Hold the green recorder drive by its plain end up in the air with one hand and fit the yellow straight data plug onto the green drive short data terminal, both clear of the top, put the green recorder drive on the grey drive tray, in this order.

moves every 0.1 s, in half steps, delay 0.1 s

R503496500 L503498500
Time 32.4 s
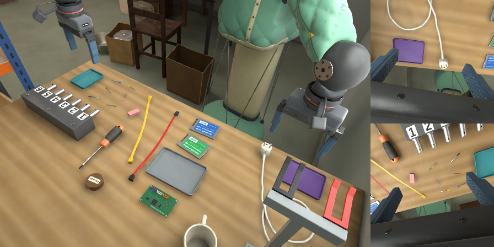C547 R423604419500600500423500564110e412563545 L574612342500600500423500564110e544491447

R503496500
hold
R503498500e504504485 Le493512483
Re504498488 L503500500
Re502498486 Le493506480
Re502500486 Le494506477
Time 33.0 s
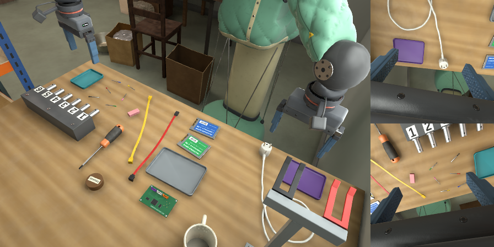C547 R423604420500600500423500564110e412561545 L574612342500600500423500564110e544490447

Re502496486 Le493500476
Re502496486 Le491504477
R504498499e502492486 Le491502477
Re502490486 Le492498474
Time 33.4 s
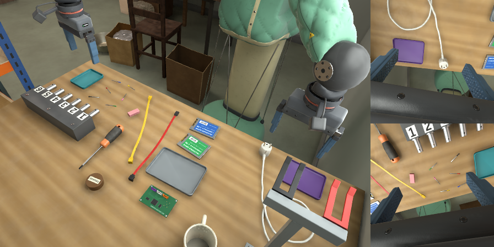C547 R423604419500600500423500564110e412560546 L574612342500600500423500564110e543488445

Re502488486 Le492496471
R504498502e504488488 Le492496471
Re504486488 L506500501e492498471
Re504486485 Le492498471
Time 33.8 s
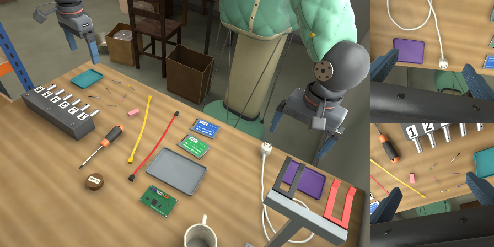C547 R423605420500600500423500564110e411556546 L574612342500600500423500564110e543483441

Re504486485 Le492496471
Re504486485 Le492498471
Re504486485 Le492498471
Re506484484 Le492498471
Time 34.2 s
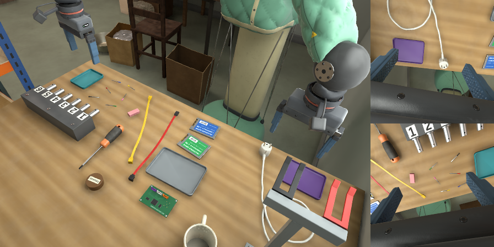C547 R424605419500600500423500564110e411551546 L574613342500600500423500564110e543479438

Re506484484 L503498500e492498471
Re506486484 Le492500471
Re506486484 Le492500471
Re507484483 Le492500471
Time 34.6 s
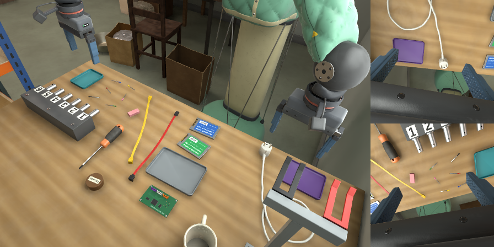C547 R424605419500600500423500564110e411546546 L574612342500600500423500564110e543474434

Re507482483 Le492500471
Re507484483 Le493500473
Re507486483 Le493502473
Re509484482 Le493502473
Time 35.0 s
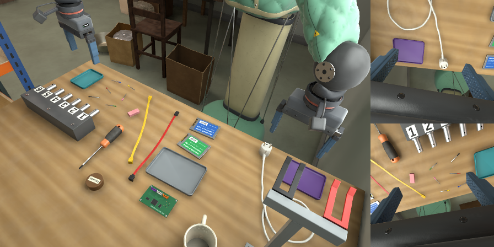C547 R424605420500600500423500564110e412541546 L574613342500600500423500564110e543470430

Re508482480 Le495500472
R503496500e508482480 Le496502473
Re508484480 Le493506476
Re510486479 L503496500e493506476
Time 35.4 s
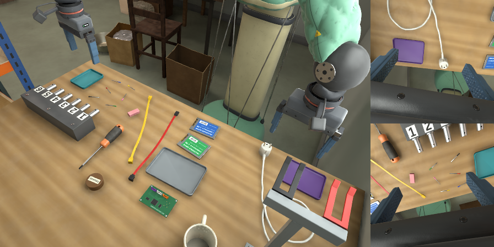C547 R423605419500600500423500564110e412536546 L574613342500600500423500564110e543466425

Re510488479 Le494506477
Re508490480 Le493510480
Re508494480 Le494514485
R503494500e508496480 Le494514487
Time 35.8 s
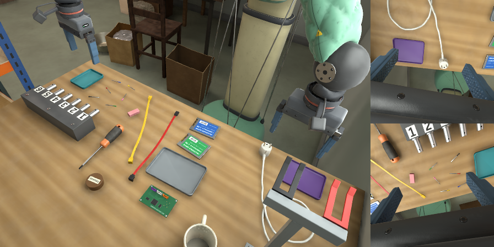C547 R423605420500600500423500564110e413531545 L574612342500600500423500564110e543462422

Re508498480 Le494516487
Re508498480 L503496500e492516489
Le492518491
hold
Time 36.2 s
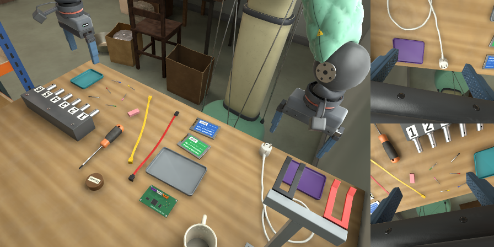C547 R423604419500600500423500564110e413529545 L574612342500600500423500564110e544461420

hold
hold
hold
R519500506500496500460 L490500510501508502472e477530506
R536510514500492500460 L472508519503518505500e464540515
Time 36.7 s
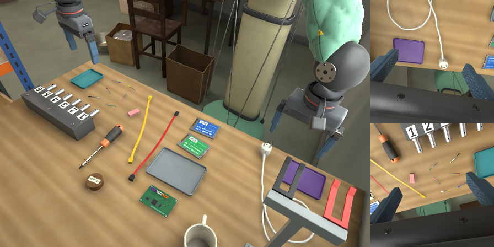C547 R424605420500600500423500564110e413528545 L573612342500600500423500564110e544460420

R558524523500486500460 L447518532504534509500e454550525
R572536530500480500460 L430528544506546513500e457548525
R586548533500474500472 L416536551506556515500e465546517
R586556533500474500500 L416542551504558517500e465552517
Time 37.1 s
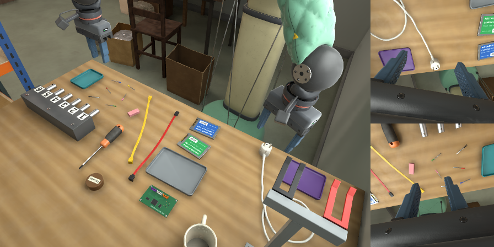C547 R438612426500600500415500552034e413532548 L558618351493600505448492585082e535466426

R585568531500472500500 L417554553504564519500e459570519
R577572530500474500500 L421560550503564522500e456582521
R570578527500474500500 L426562544502564523500e461586517
R567584526500474500500 L429568545500566524500e468590513
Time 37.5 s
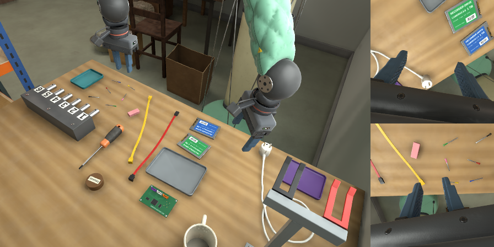C547 R452626431500600500407500537034e414537548 L543629360484598512488486598082e529475430

R560590524500474500500 L434576541497566527500e476594504
R554590521500474500500 L440578537495564528500e485594496
R546590517500476500500 L450580533495560528500e492596491
R537584515501480502500 L459576526494552526500e496594491
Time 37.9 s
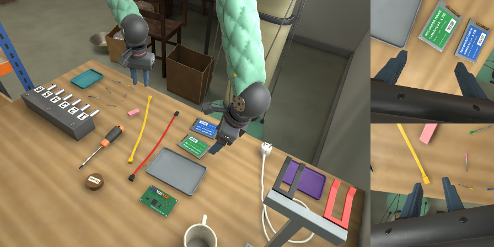C547 R464646436500600500402500518034e417546546 L529645369474594520537490593082e523491433

R527568511500484500500 L472564519493540522500e500580490
R517544507498490501500 L484540511495526513500
R509518503498494501500 L493518505497514507500
R507504503
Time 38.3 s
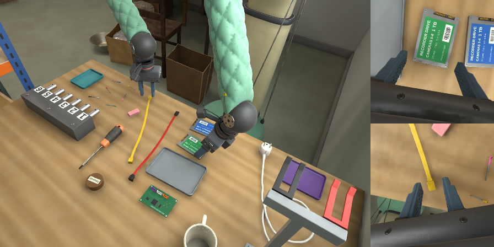C547 R469659438500600500400500508034e420554544 L523658372468591525561499580082e522504432

hold
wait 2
L503498500
R504496499 L506496501
R506494501
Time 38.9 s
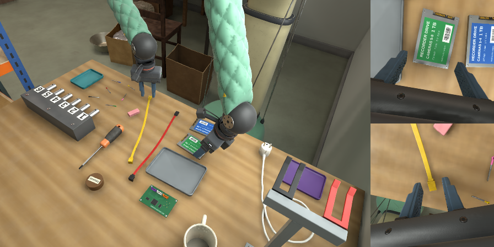C547 R469659438500600500400500507034e420554544 L523658372468591525561500579082e523504431

hold
hold
hold
R502506499500500500494 L498506504
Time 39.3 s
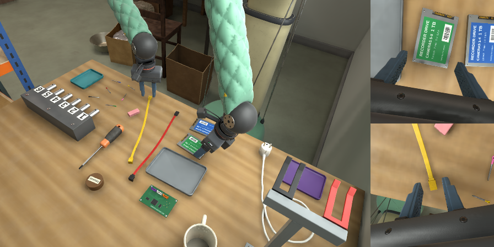C547 R469659438500600500400500507034e420554544 L523658372468591525561500579082e523504431

R503514498 L495514506
R504522499 L492522510498500501500
R503522498 L493522507
R502516499 L496518508
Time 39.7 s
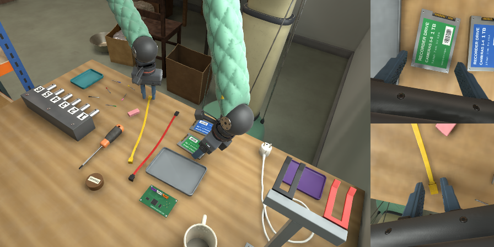C547 R469663438500600500400500507028e421556543 L521661373468591524561500579082e522506432

R503510500 L498510504
L500504503
hold
hold
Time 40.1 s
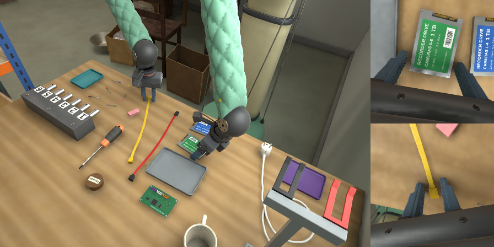C547 R469665437500600500400500507028e422558543 L520664374468591524561501579082e522509432

R503496500500500500472 L503496500500500500473
hold
hold
hold
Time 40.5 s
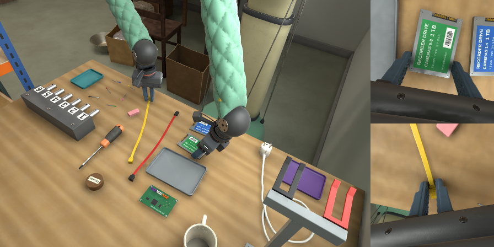C547 R469665437500600500400500507013e422558543 L520664374468591524561500579069e522509432

hold
R503498500
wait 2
R503482500 L503490500
R503462500500502500500 L503482500
R504436495500506500500e493474490 L503470500
R510422486500516500500e495470482 L504462499
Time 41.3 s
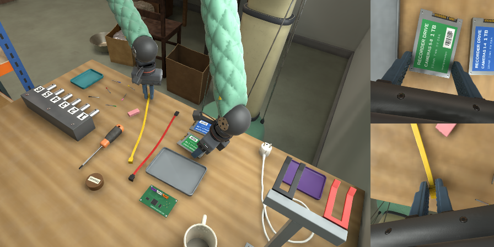C547 R469660437500600500400500508013e421556543 L520662374468592524561500579069e522508432

R523424462500540500500 L508452494501498502500
R532444441501564502500 L512446486501494502500
R539466429503578500500 L518446477500490500500
R541478423500584500500e542528427 L521446471502488499500
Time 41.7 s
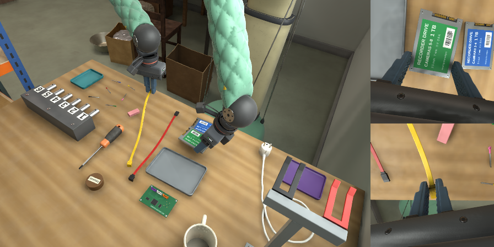C547 R474647428500600500409500541013e421552538 L522652372467591523559501581069e522501433

R542486424498584501500e545528428 L521450471503488500500
R541486425498582501500e547528431 L519456475501488502500
R542486427500584500500e551532430 L518462480500490500500
R541482425498584501500e554530431 L516468484500492500500
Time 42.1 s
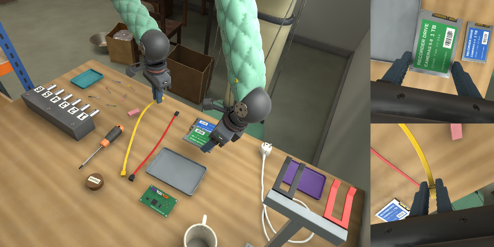C547 R482644412500600501449500586013e429557525 L525643366465591521551500586069e523494432

R541484425498584501500e557528428 L511476488500494500500
R541486425498584501500e560526429 L509484492
R542486424498584501500e565526428
R546486426498580501500e569524428
